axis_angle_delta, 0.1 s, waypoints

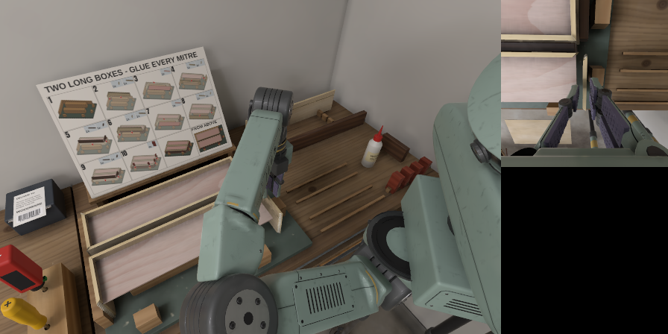R 496 -151 145, 0 0 -100, -70 -71 0, 18. Base. Camera 414 300 693, 19 -67 -71, -96 -27 -1

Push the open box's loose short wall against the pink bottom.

position: -0.1 0.1 -3.0
base: 0.0 0.0 0.0
